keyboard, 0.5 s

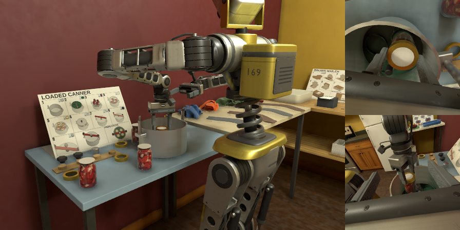R 38 209 1242, -59 12 -80, -81 0 59, 99. L -47 343 1128, 0 100 0, -95 0 -31, 59. Base. Camera 469, 0 24 97, 100 0 0

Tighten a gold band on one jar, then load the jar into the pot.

L> d1 f17 x10
